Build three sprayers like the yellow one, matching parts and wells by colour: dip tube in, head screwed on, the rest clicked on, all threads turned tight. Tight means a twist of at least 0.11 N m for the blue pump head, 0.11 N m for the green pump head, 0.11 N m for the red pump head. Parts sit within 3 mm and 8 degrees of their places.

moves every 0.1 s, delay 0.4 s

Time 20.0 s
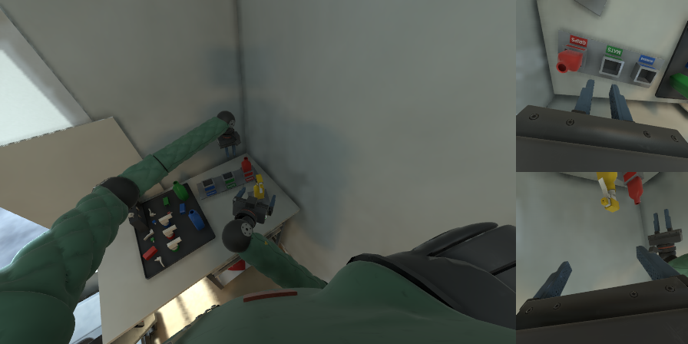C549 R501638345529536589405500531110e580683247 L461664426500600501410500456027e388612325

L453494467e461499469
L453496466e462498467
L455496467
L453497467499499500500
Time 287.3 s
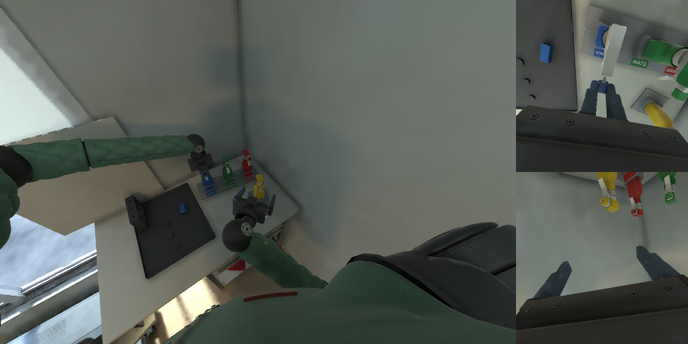C549 R501638345529536589405500531110e581683247 L432674398500600501591500542015e349570315

L497497508499500499500
L498497506
hold
L499498503501500501500
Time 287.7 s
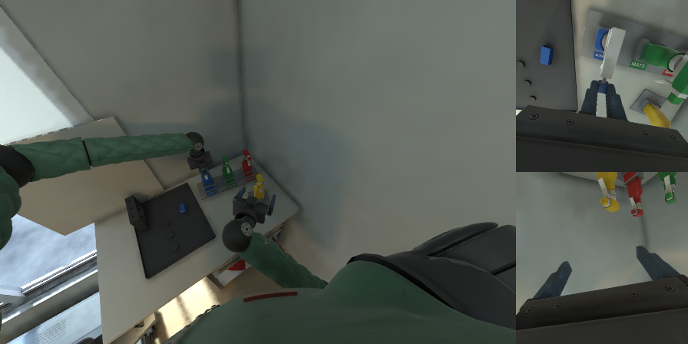C549 R501637345529535589405500531110e581683247 L430673400501600499591500542015e349570316

hold
hold
L502500498503500501500e502498502
L504501493504500502515
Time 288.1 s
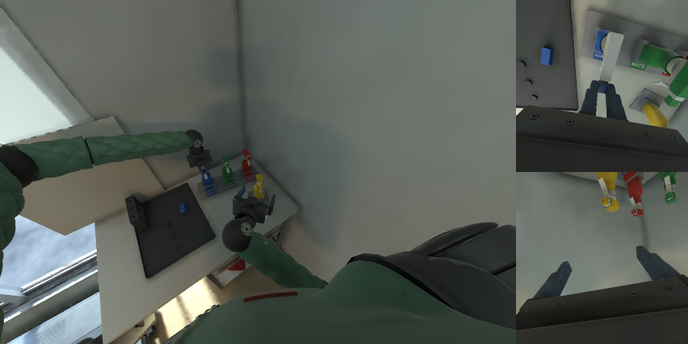C549 R501637345529535589405500531110e580683248 L429673402502600497591499542015e350571317

hold
L503499495
hold
L501498499500500500540
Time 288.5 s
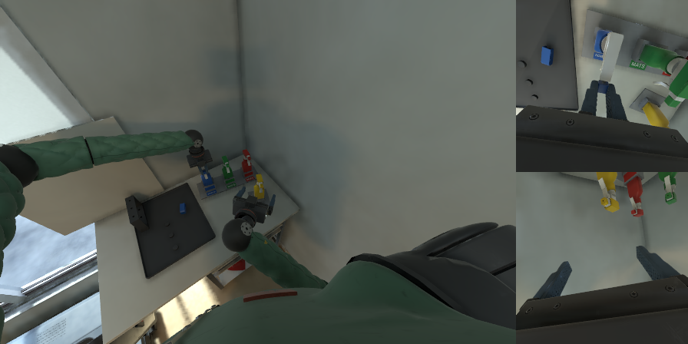C549 R501638346529535589405500531110e580683248 L430673402502600497591499542015e350570317

L498498507500500500540
L494498514500500500540
L492499519501500500538
L492499518501496500500
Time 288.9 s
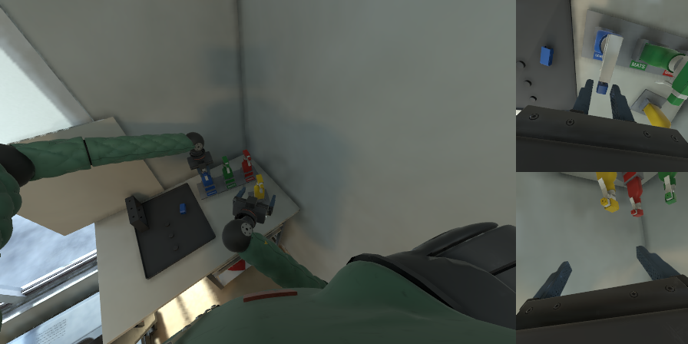C549 R501638345529536589405500531110e581683247 L431674400501600500591500542030e349569316

L496499511500478500500
L499498503500458500500e506504505
L501498499500447500500
L501497499500445500500
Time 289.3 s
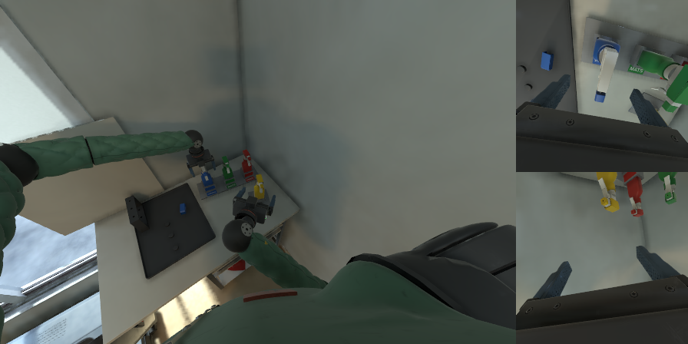C549 R501638345529535589405500531110e581683247 L428674405501600500591499542108e351570317

L501499498500445500500e504509502
L501499499500445500500
L501498500500445500500
L501499499499449500500e504507502
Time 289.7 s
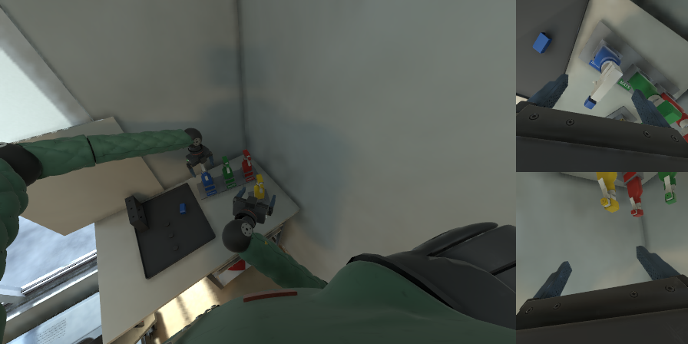C549 R501638345529536589405500531110e581683247 L427674408501600500561499579108e351571317

L501499499499466500500
L502498499500486500460
L502499499500497500460
L501500499500500500460
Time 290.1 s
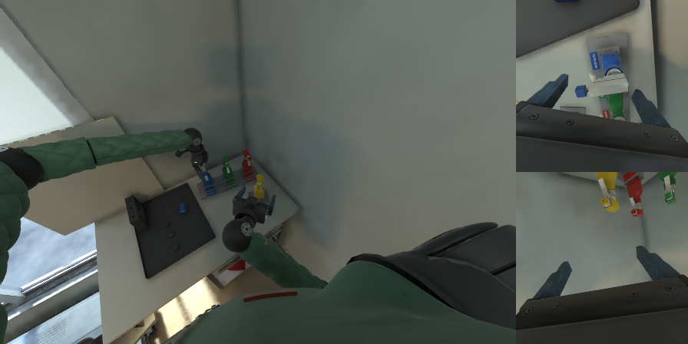C549 R501638345529535589405500531110e581683247 L427674408501600501487499599108e351574316

L501500499500501500462
hold
hold
hold
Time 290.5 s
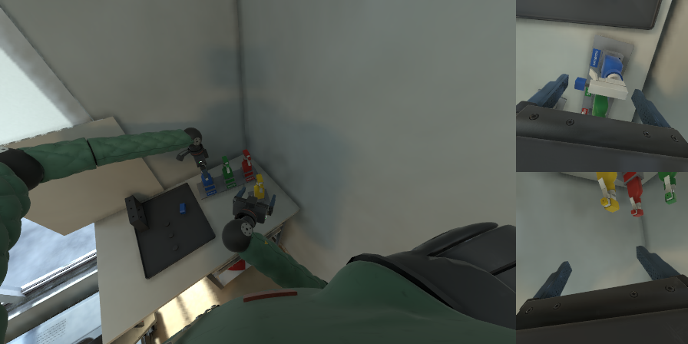C549 R501637345529535589405500531110e581683247 L427674408501600500458500591098e351574316

hold
hold
hold
hold
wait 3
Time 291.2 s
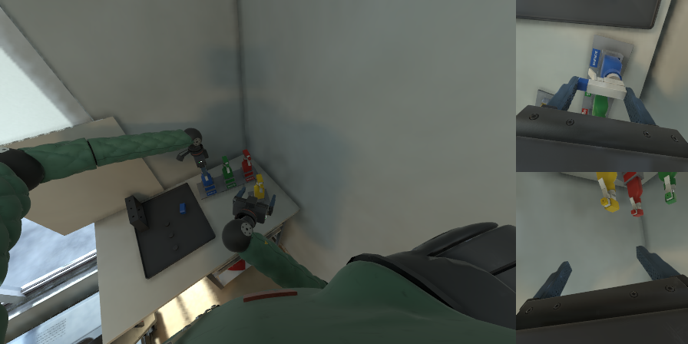C549 R501637345529535589405500531110e581683247 L427674408501600501458500591075e351574316

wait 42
L502499499500500500519
hold
L501499499
hold
L500491498499498500500
L499477497500494500500
L493472491500489500500
L483478482500483500500
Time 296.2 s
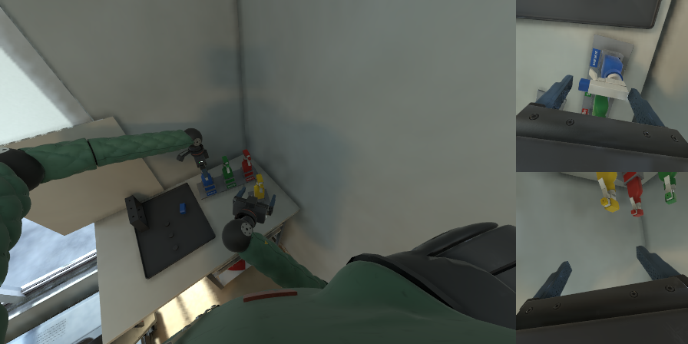C549 R501637345529535589405500531110e581683247 L427674408501600501458500591094e351574316

L473493472500477500460
L467507466500472500460e474503471
L465519463499469500460e475508469
L465525464499468500460e479513471
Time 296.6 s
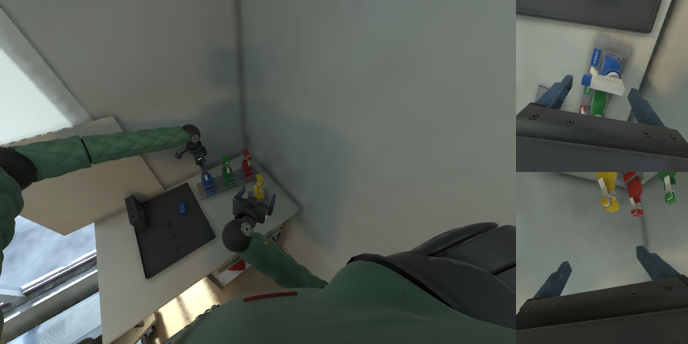C549 R501637345529536589405500531110e581683247 L425668407501600501451500587094e348571314

L468531467499468500475e481518470
L471536468500468500500e485520473
L475540472500469501500e490523477
L477545474500468501500e494525481
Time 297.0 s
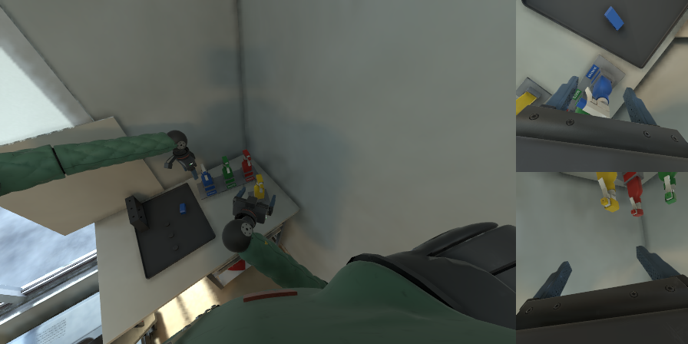C549 R501638345529535589405500531110e581683247 L413670395501600501423500563066e337571303

L481544480500469500500e498525486
L487543486500472500500e502525491
L491540490500476500500e506525497
L497534494500480500500
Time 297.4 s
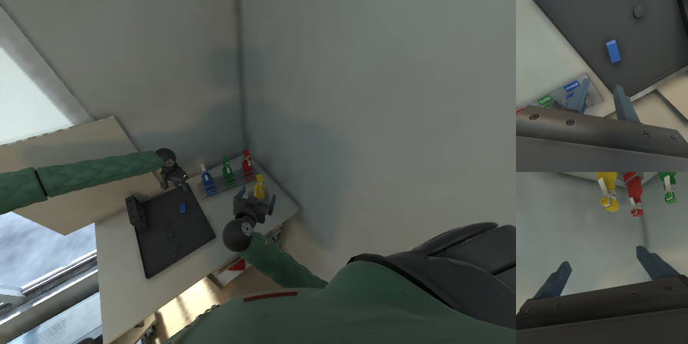C549 R501638345529535589405500531110e581683247 L400684382500600500403500523041e329578291

L499522497500486501500
L501510499
hold
hold
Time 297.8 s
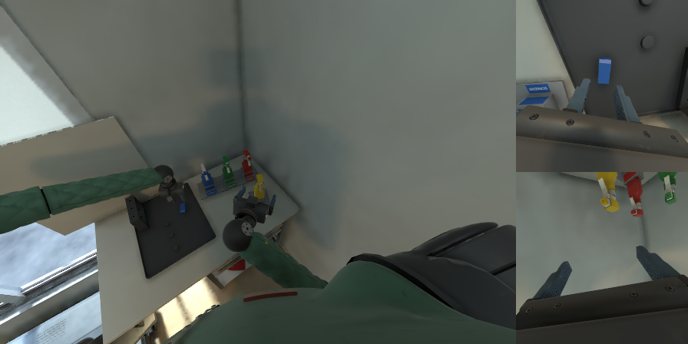C549 R501638346529535589405500531110e582683248 L394702376500600500401500484041e329588286

hold
L501507499
L501517499
L502523499
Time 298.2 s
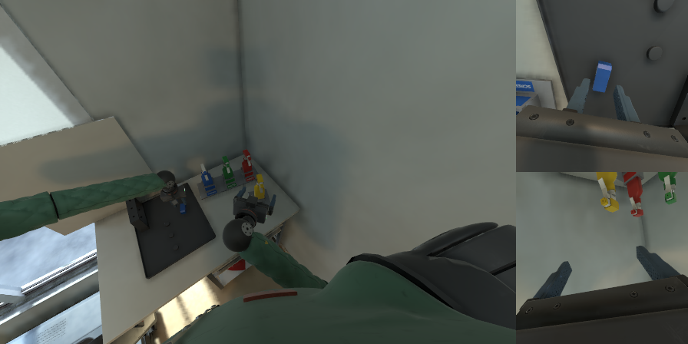C549 R501638345529535589405500531110e581683247 L393709376500600500404500472041e330591286

L501520500
L501517499501500500500e508510505
L501513499e507507506
L502507499
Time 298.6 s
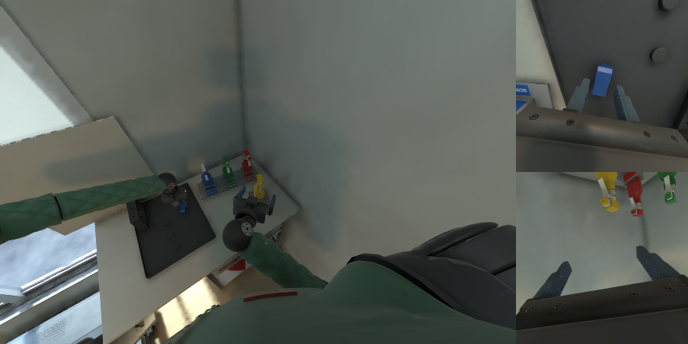C549 R501638346529535589405500531110e581683248 L393714376500600500404500472041e331593286

hold
hold
L500498499500500500477
hold
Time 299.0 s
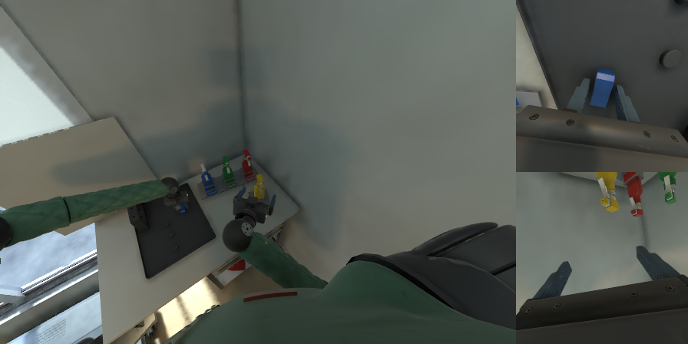C549 R501638345529535589405500531110e581683247 L393721375500600500404500472041e333597287

hold
hold
hold
hold
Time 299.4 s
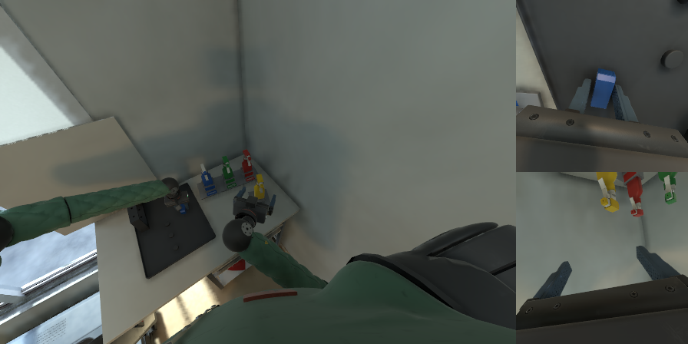C549 R501638345529535589405500531110e581683248 L393721376500600500404500472027e334597287

L502484500500507500504
L502470500500516500500
L503462502500525500500
L505464503500531500500e496478507
L506464505500535500500
L507465507499536500500
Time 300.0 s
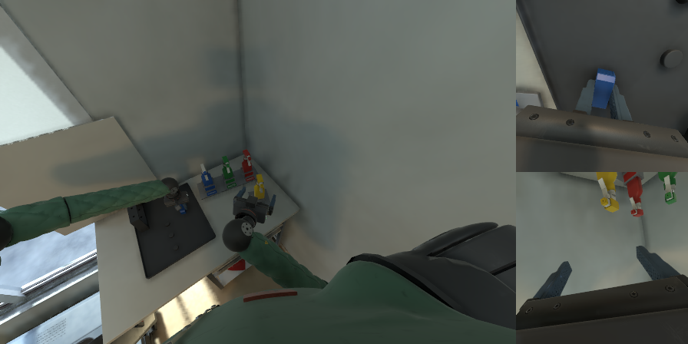C549 R501638345529535589405500531110e581683247 L393720375500600500403500475025e333597287

L509467509499535501500
L511467511500535500500e503481513
L512467512500535500500e505482515
L512467512500536500500e506482516
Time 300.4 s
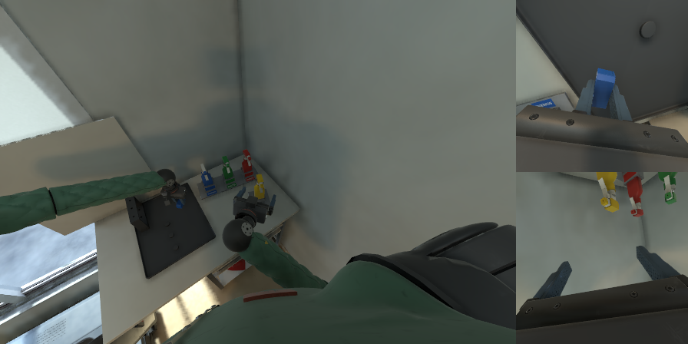C549 R501638345529535589405500531110e581683248 L394705377500600501401500516025e330587288

L513469513500535500500e508485517
L514470514500536500500e508485516
L516471516500536500500e511487519
L516472516500536500500e511488518
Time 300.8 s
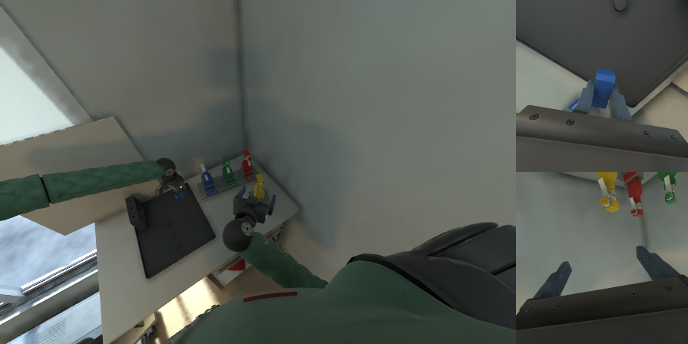C549 R501638345529535589405500531110e581683247 L398692381500600500421500562025e330579292

L517472518500536501500e513488520
L518473518500535500500e514490520
L518475519500535500500e514490519
L518476520500535500500e515491519
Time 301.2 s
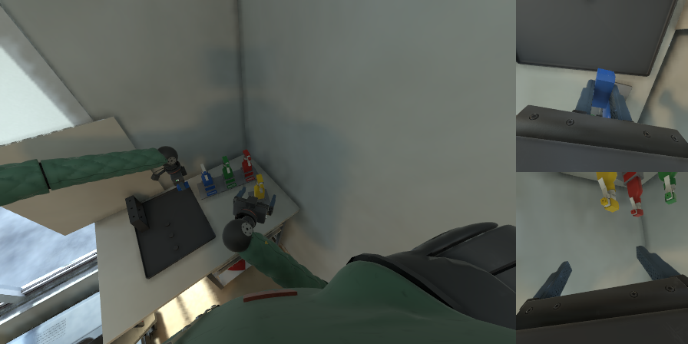C549 R501638345529535589405500531110e581683247 L403680387500600500461500592025e333572297

L519478521501536500500e518492522
L521480521501536500500e519493522
L521483522500535501500e522496524
L522487523500536501500e525499526
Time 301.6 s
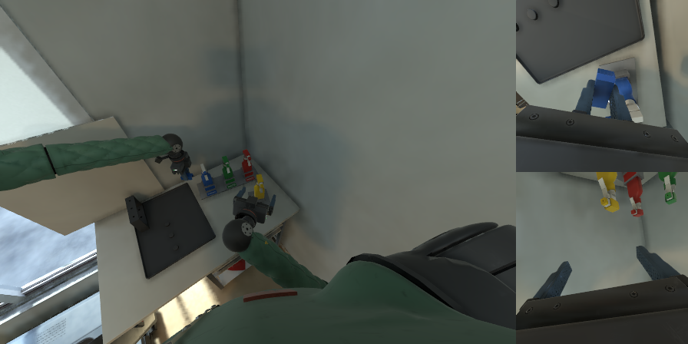C549 R501638345529535589405500531110e581683247 L410670395500600500510500599025e337566304

L520495522500533500500e524504523
L517502519501529500500e522507520
L513510512501525500500e519511516
L507513506500521500500
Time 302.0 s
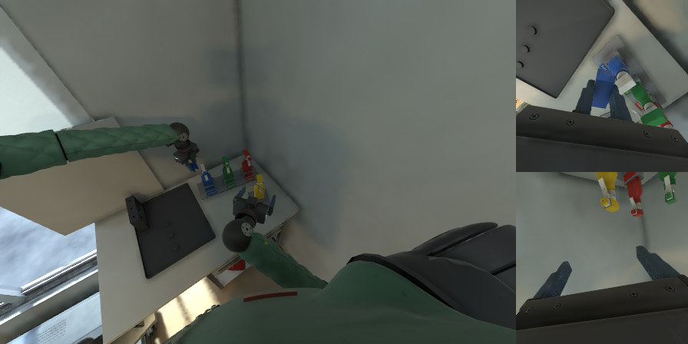C549 R501638345529535589405500531110e581683247 L418662404500600500557500582025e344562312

L503509501500513500500
hold
hold
hold
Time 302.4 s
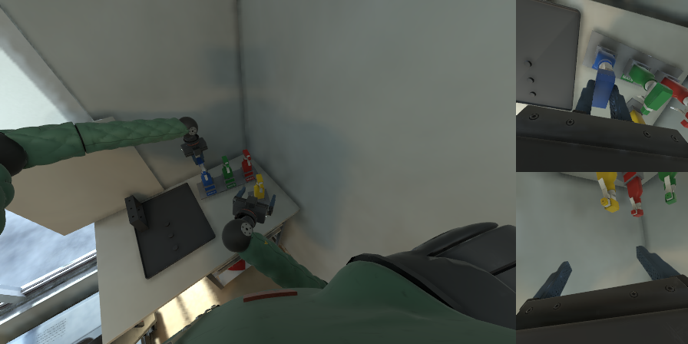C549 R501637345529536589405500531110e580683247 L424663411500600500586500551025e351562318

L500500500500499500500
L500502501500498500500
L500504501500498500500
L501504500
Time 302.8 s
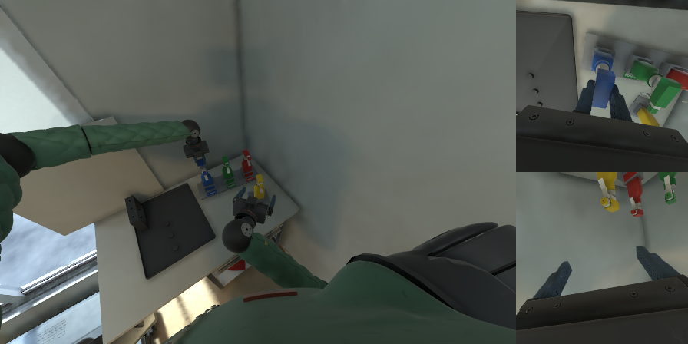C549 R501638345529535589405500531110e581683247 L425666412500600500591500541025e352565319

L502504499
L502505498
L502506498
L501506498
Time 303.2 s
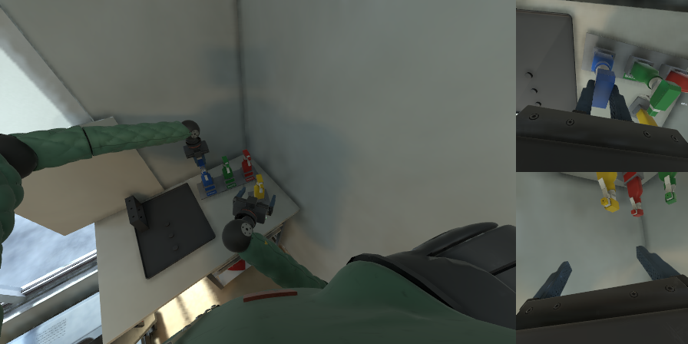C549 R501638345529535589405500531110e581683247 L425667412500600500591500542025e352565319

L501503499
L501501499
hold
hold
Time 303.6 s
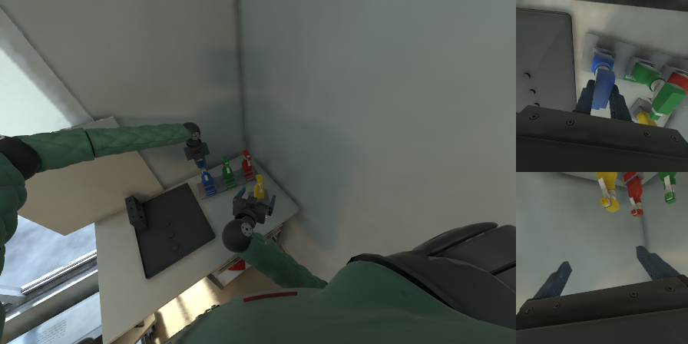C549 R501638345529535589405500531110e581683247 L425670412500600500590500543025e353567319

L502503498
L502507498
L502510498
L501510499
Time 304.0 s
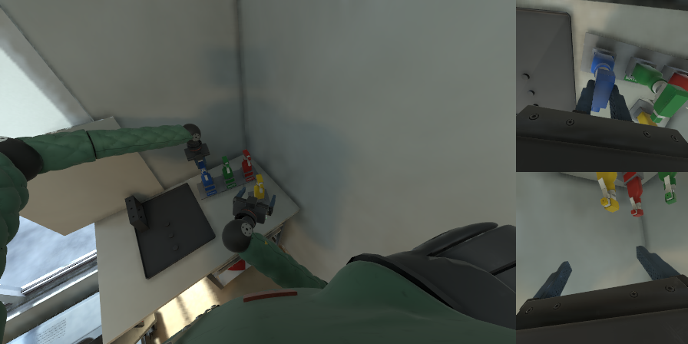C549 R501638345529535589405500531110e581683247 L425671412500600500591500543025e353568319

L501510499e507508504
L501514499e508509505
hold
L500514499
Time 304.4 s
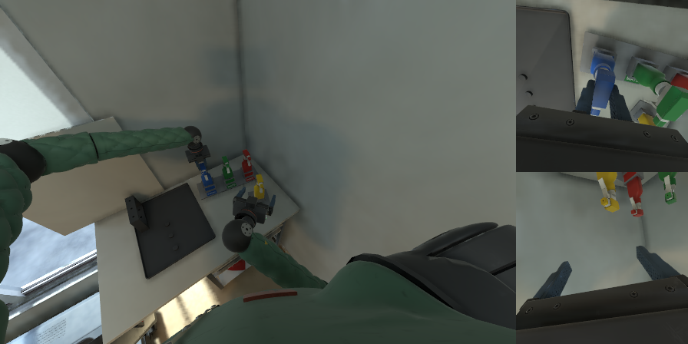C549 R501638345529535589405500531110e581683247 L425674412500600500591500543025e353570320

hold
hold
L501507499
L501501498500500500517
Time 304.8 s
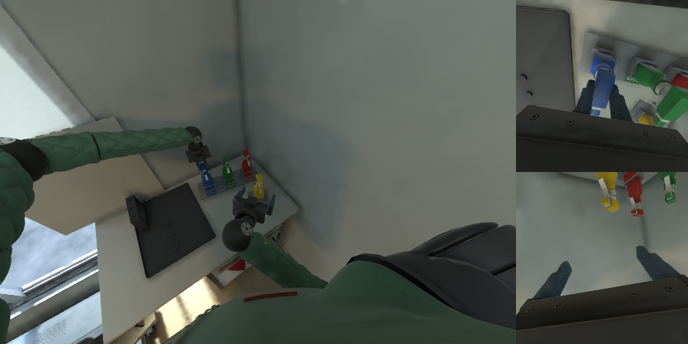C549 R501638346529535589405500531110e580683249 L425674414500600500591500543025e354570322

L501499498
hold
L502495498
L502493497
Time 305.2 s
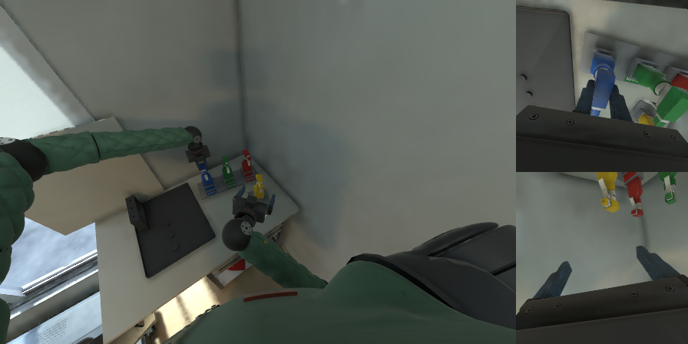C549 R500638346529535589405500531110e580683249 L425674413500600500591500542025e354570322

L501482498
L501470499
L501461500e498481501
L501458499
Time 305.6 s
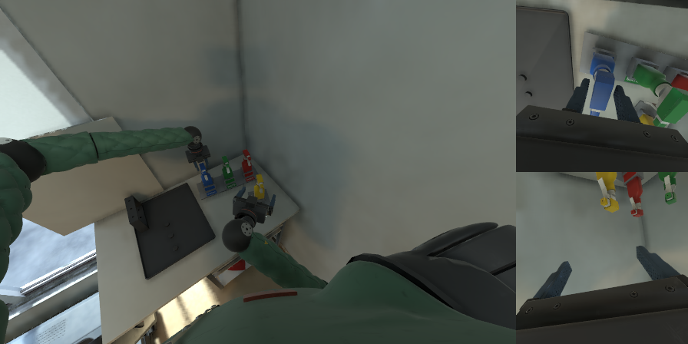C549 R501637345529536589405500531110e581683246 L425674411500600500591500543042e354569319

L500457500
L501463499
L502470499
L502476499e502490502
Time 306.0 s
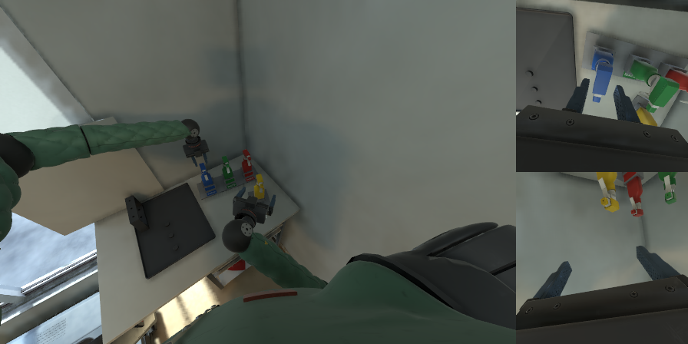C549 R501637345529535589405500531110e581683247 L425663412500600500591500542042e352564319

Re497500504 L502485499
hold
hold
hold
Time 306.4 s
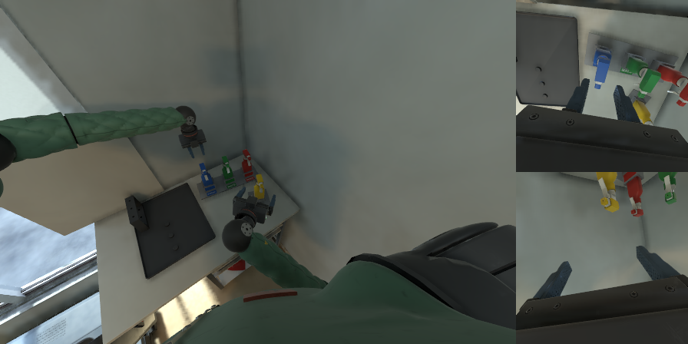C549 R501638345529535589405500531110e581683247 L425649412500600500591500542042e349557317

hold
hold
hold
L501498499
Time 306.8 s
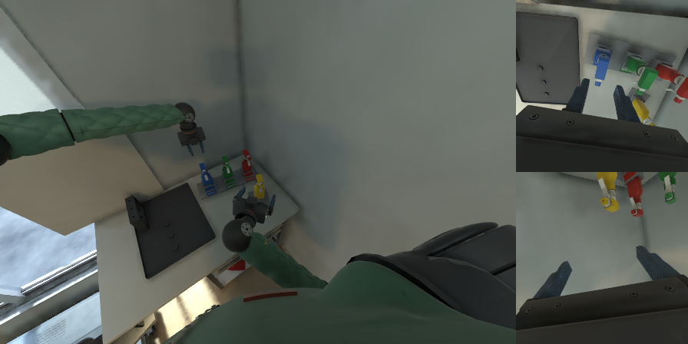C549 R501638345529535589405500531110e581683247 L425647412500600500591500542042e349555317

hold
hold
hold
hold
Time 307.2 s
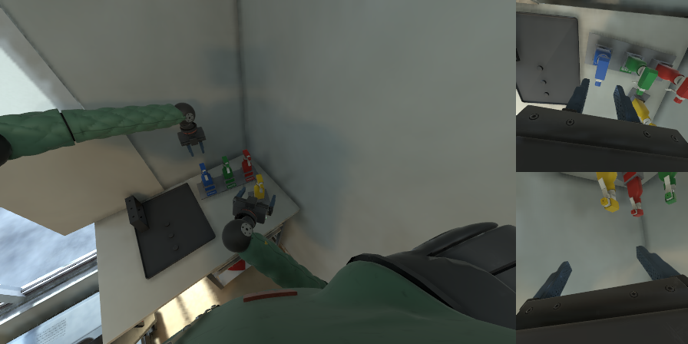C549 R501638345529535589405500531110e581683247 L425647412500600500591500542042e349555317

hold
hold
hold
hold
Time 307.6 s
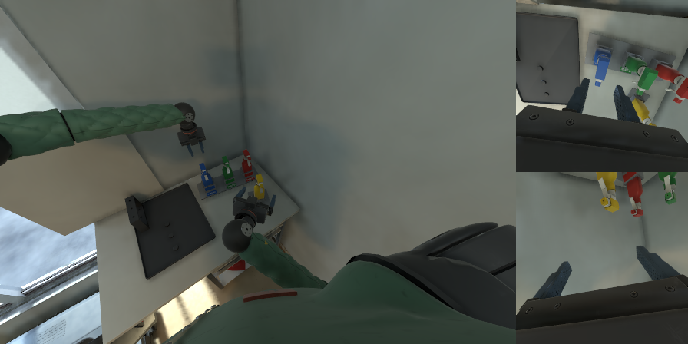C549 R501638345529535589405500531110e581683247 L425647412500600500591500542042e349555317

done
